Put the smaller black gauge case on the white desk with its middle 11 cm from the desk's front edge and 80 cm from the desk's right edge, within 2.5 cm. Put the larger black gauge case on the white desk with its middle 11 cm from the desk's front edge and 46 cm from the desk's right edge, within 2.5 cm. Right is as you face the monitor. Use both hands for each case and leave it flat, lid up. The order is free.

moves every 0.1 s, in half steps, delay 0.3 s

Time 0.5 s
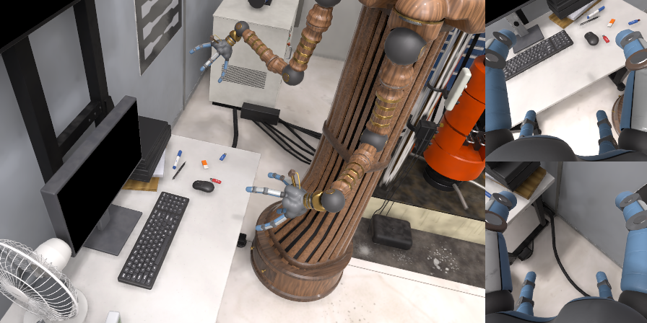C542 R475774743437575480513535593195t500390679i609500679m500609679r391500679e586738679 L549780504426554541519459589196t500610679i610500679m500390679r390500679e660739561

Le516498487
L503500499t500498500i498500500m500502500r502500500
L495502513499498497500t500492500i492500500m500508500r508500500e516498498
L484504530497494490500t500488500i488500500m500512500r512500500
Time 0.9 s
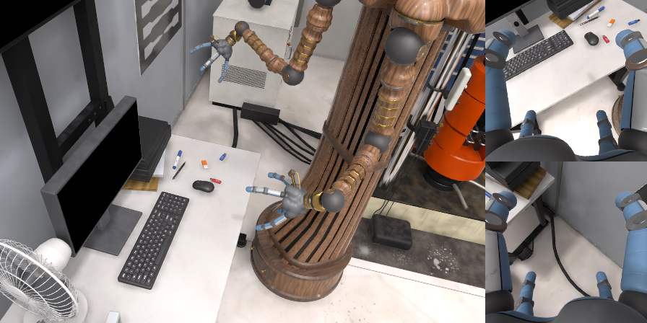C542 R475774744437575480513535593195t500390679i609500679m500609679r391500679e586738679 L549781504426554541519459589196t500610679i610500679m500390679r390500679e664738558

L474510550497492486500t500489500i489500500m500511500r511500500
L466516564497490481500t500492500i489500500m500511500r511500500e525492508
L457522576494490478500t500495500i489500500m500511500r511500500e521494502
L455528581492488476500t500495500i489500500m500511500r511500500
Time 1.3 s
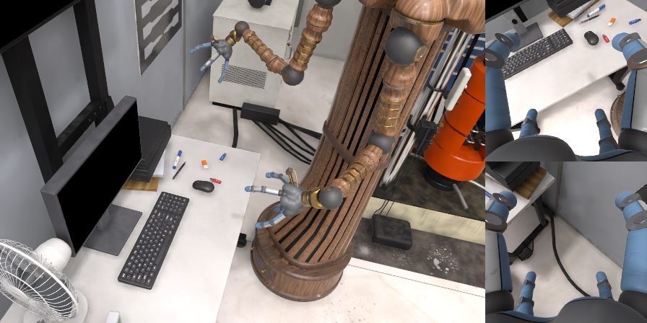C542 R475774743437575480513535593195t500390679i609500679m500609679r391500679e586738679 L547782508428558538515459590180t500600679i600500679m500400679r400500679e667738560

L454532583493486474500t500494500i489500500m500511500r511500500
L453534582493486474500t500493500i489500500m500511500r511500500
L453538581493486474500t500492500i489500500m500512500r512500500
L455544581492488471500t500492500i488500500m500512500r512500500
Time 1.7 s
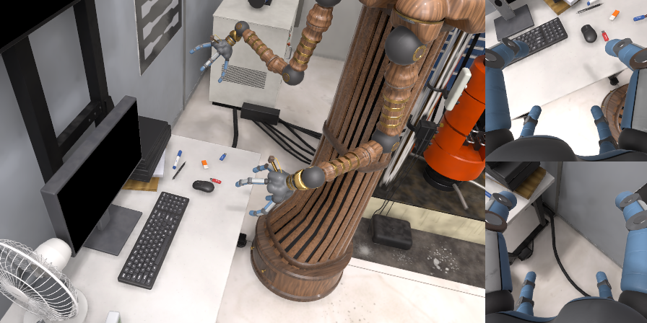C542 R475774744437575480513535593195t500390679i609500679m500609679r391500679e586738679 L537788525437572530500462592158t500591679i586500679m500414679r414500679e669737560

L457548578492486471500t500491500i488500500m500512500r512500500
L457550576492486471500t500491500i488500500m500512500r512500500
L458552574492486471500t500491500i488500500m500512500r512500500
L460552570493486469500t500491500i488500500m500512500r512500500
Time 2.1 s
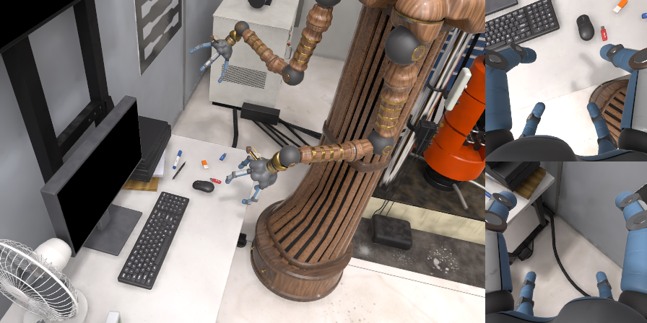C542 R475774743437575480513535593195t500390679i609500679m500609679r391500679e586738679 L527798543452585519483469593134t500582679i573500679m500428679r428500679e660739556

L463554561495486470500t500489500i488500500m500512500r512500500
L467554556494486472500t500488500i488500500m500512500r512500500
L473550547493486474500t500488500i487500500m500513500r513500500
L478546541495488474500t500487500i487500500m500513500r513500500
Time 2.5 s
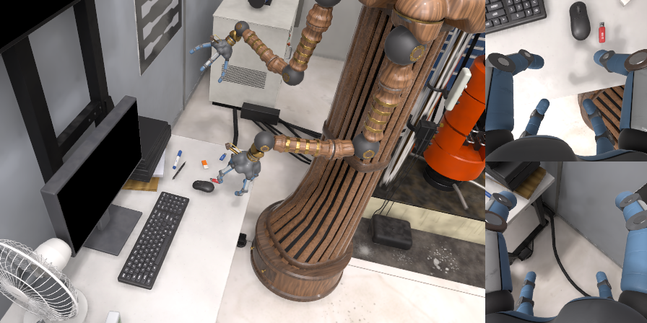C542 R475774744437575480513535593195t500390679i609500679m500609679r391500679e586738679 L518810559471595509466481592109t500570679i558500679m500442679r442500679e640741549

L483540532496490477500t500487500i487500500m500513500r513500500
L486534525497490481500t500487500i487500500m500513500r513500500
L490530520499492487500t500487500i487500500m500513500r513500500
L494530515499496491500t500487499i487500499m500513499r513500499
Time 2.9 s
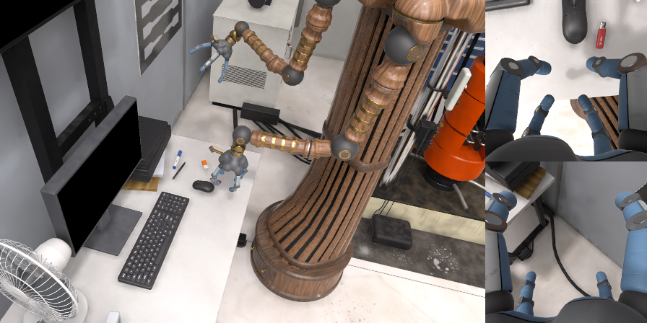C542 R475774743437575480513535593195t500390679i609500679m500609679r391500679e586738678 L512822569491600502454494589077t500554679i543500679m500457679r457500679e618738545

L497528512t500487499i493500499m500507499r507500499
L498526510t500487500i495500500m500505500r505500500
L500516504t500496500i497500499m500503499r503500499
Lt500492495i483500492m500517492r517500492
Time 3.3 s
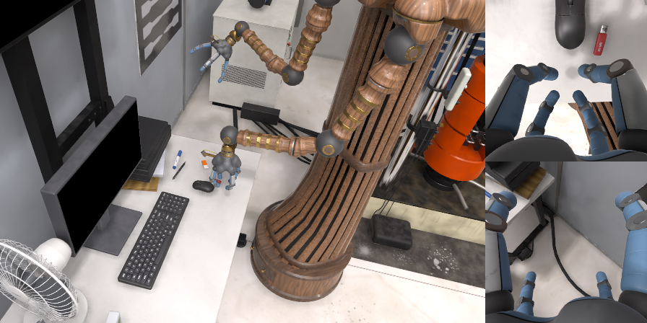C542 R475774744437575480513535593195t500390679i609500679m500609679r391500679e586738678 L510830573501600499450501586045t500537679i528500679m500472679r472500679e607734545

Lt500497500i499500500m500501500r501500500
Lt500493498i493500497m500507497r507500497
Lt500487494i484500490m500516490r516500490
L502498501t500501501i505500502m500494502r494500502
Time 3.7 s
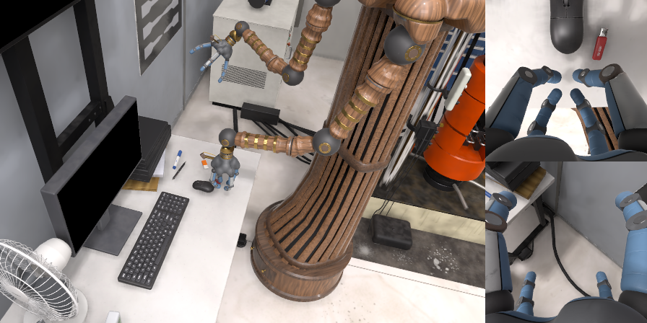C542 R475774744437575480513535593195t500390679i609500679m500609679r391500679e586738678 L509833574500600500450500586024t500526676i518500675m500482675r482500675e606734545

hold
L504496500t500507505i513499507r487499507
Lt500502502
Lm500498501
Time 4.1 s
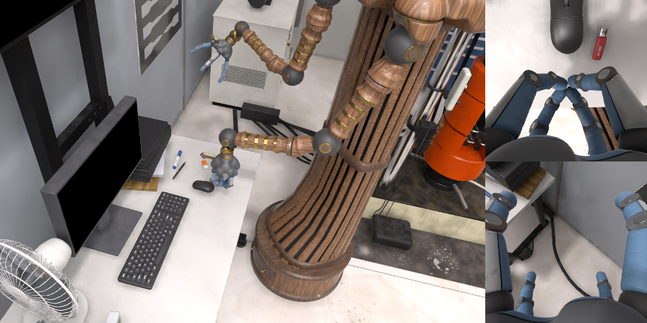C542 R475774743437575480513535593195t500390679i609500679m500609679r391500679e586738678 L509833574500600500450500586016t500520676i515500674m500484674r485501674e606734545

hold
hold
R503496499
hold
Re497508503 Le498508499
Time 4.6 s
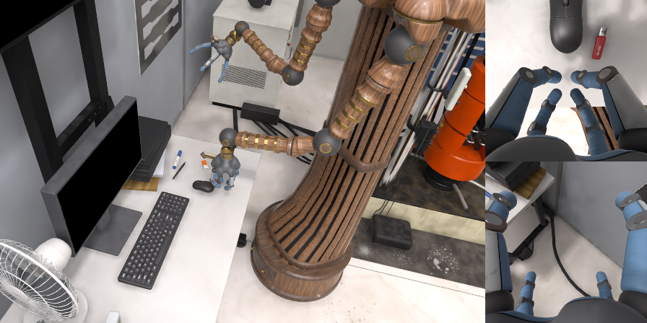C542 R475774743437575480513535593195t500390679i609500679m500609679r391500679e586738678 L510832574500600500450500586030t500525679i524500679m500475679r476500679e606734545

Re496516505 L503496499e500516500
Re498520506 Le502522501
Re497520507 Le500522500
R503496499e495524507 Le501526498
Re494528509 Le501530498
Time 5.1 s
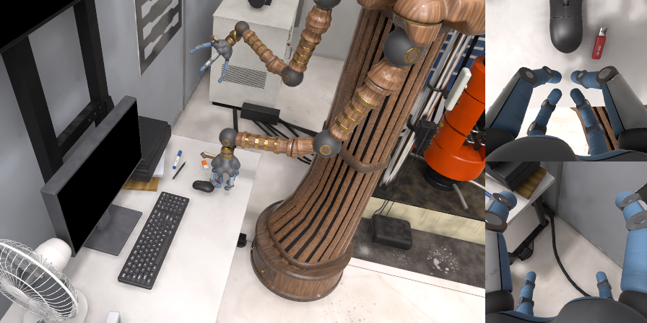C542 R475774743437575480513535593195t500390679i609500679m500609679r391500679e586741679 L510832574500600500450500586030t500525679i524500679m500475679r476500679e607738545

Re494530510 Le500534500
Re493532512 Le500536500
Re491536512 Le499538497
Re490536513 Le499540497
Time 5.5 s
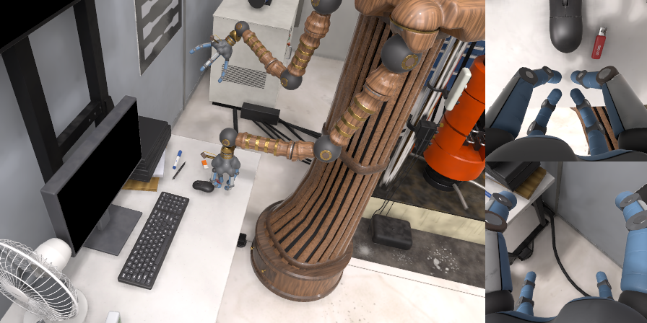C542 R475774743437575481513535593195t500390679i609500679m500609679r391500679e585747680 L510832574500600500450500586030t500525679i524500679m500475679r475500679e609744545

Re492536514 Le498540499
Re492536514 L502498501e496540500
R503496499e490536515 Le496540500
Re489536517 Le494540498
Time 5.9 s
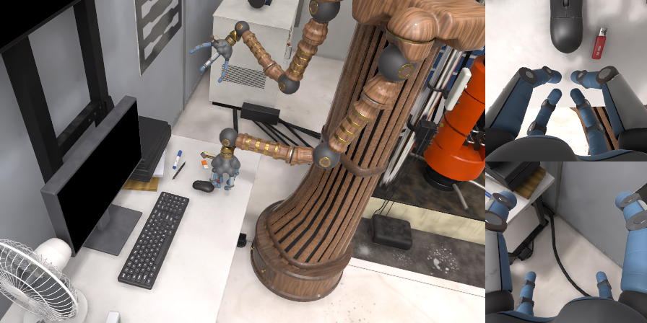C542 R475773743437575481513535593195t500390679i609500679m500609679r391500679e584755682 L510832574500600500450500586030t500525679i524500679m500475679r475500679e610753545

Re489536517 Le494540498
Re489536517 Le494540500
Re489534517 Le492538499
Re489534517 Le492538499
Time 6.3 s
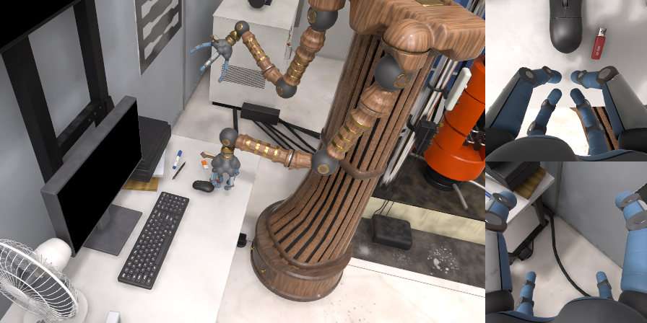C542 R475773743437575481513535593195t500390679i609500679m500609679r391500679e582763685 L510832574500600500450500586030t500525679i524500679m500475679r475500679e610763544

Re489534517 Le490538498
Re488534519 L503500499e490538498
R503498499e489528517 Le490532498
Re490522513 Le490524498
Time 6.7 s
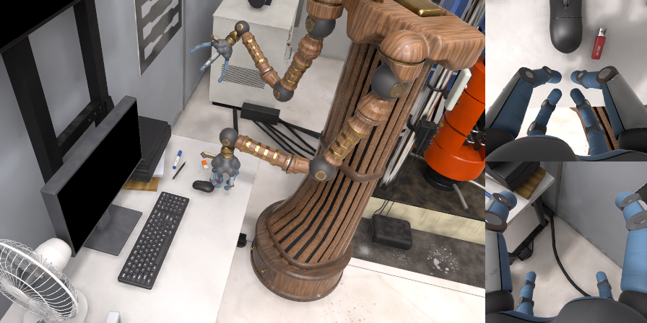C542 R475773743437575481514535593195t500390679i609500679m500609679r391500679e580771689 L510832574500600500450500586030t500525679i524500679m500475679r475500679e610772544

Re493518512 Le490520498
Re494514510 L501500498e492516499
R503498499e494512509 Le492512499
Re496508505
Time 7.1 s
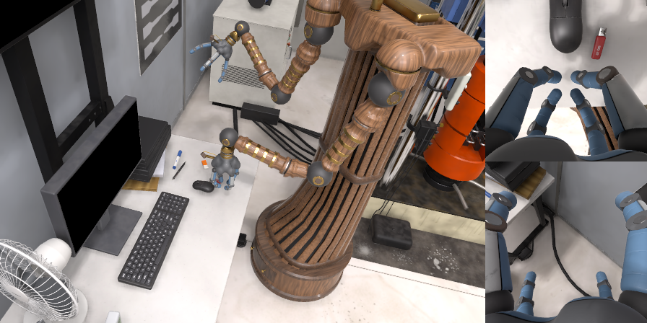C542 R475774743437575480513535593195t500390679i609500679m500609679r391500679e578777692 L510832574500600500450500586030t500525679i524500679m500475679r475500679e609778544

R503500499
hold
hold
hold
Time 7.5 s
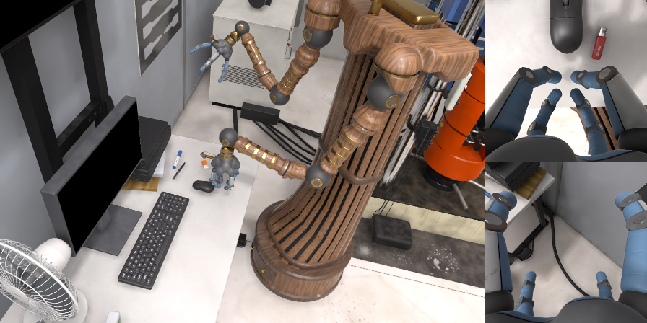C542 R475773743437575480513535593195t500390679i609500679m500609679r391500679e577779693 L509832574500600500450500586030t500525679i524500679m500475679r475500679e608780544

L503512499
L503524499
L503534499
L500540500
L496540500
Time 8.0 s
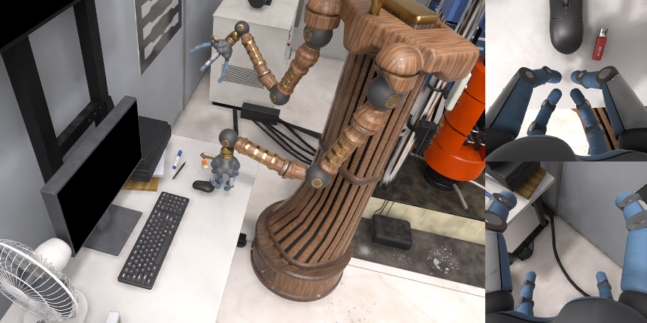C542 R475774743437575480513535593195t500390679i609500679m500609679r391500679e577778693 L510835574500600500450500586030t500525679i524500679m500475679r475500679e608780544

L493532502
L490522503
L488514502
L486506503
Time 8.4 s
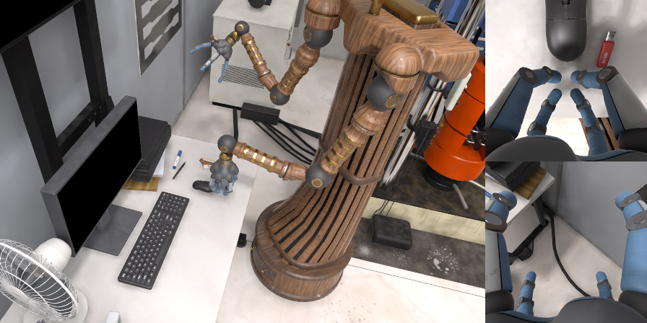C542 R475774743437575480513535593195t500390679i609500679m500609679r391500679e577778693 L508843575500600500450500586030t500525679i524500679m500475679r475500679e608780544

L486502503
L483498504
L483498504
L483498506
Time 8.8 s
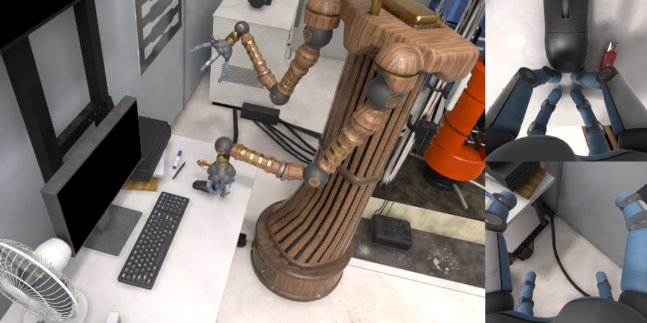C542 R475774743437575480513535593195t500390679i609500679m500609679r391500679e577778693 L505846575500600500450500586030t500525679i524500679m500475679r475500679e604779544

L481498505
L479498505
L481500503
L484498502
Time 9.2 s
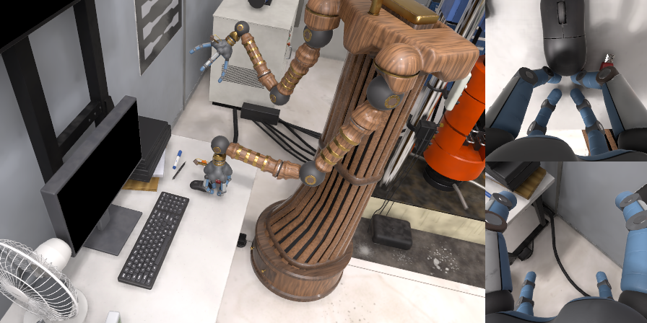C542 R475774743437575480513535593195t500390679i609500679m500609679r391500679e577778693 L500846577500600500450500586030t500525679i524500679m500475679r475500679e600777544

L488498504
L490498505
L492498503
hold
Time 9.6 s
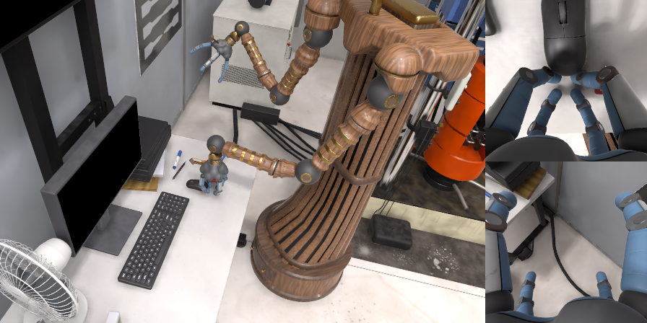C542 R475774743437575480513535593195t500390679i609500679m500609679r391500679e577778693 L496846578500600500450500586030t500525679i524500679m500475679r475500679e595775545

L503498499
L509498499
L515498500500502500500
L517500505500506500500
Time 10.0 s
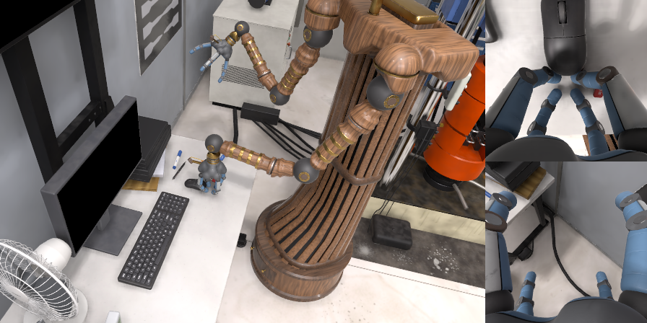C542 R475774743437575480513535593195t500390679i609500679m500609679r391500679e577778693 L495846578500600500450500586030t500525679i524500679m500475679r475500679e594774545

L516500508500506500500
L513500516500506500500
L510500519500506500500
L505500519500506500500
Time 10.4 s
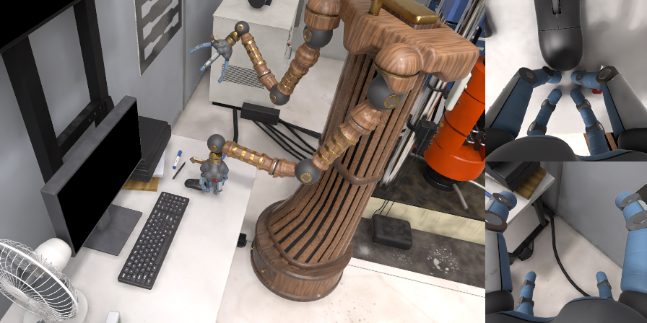C542 R475774743437575480513535593195t500390679i609500679m500609679r391500679e577778693 L498846579500600500452500588030t500525679i524500679m500475679r475500679e597776545

L502500518
L503500519
L505500519
L507500520
